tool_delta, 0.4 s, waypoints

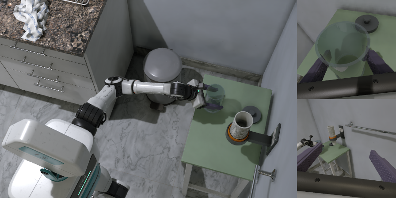R -189 1340 79, 83 21 52, 46 28 -84, 128. L 263 1721 837, 76 64 13, 17 0 -99, 84. Base. Camera 1782, -4 90 44, 100 4 0

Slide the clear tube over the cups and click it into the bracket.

R500500500 L617525405493500506492 B500500500
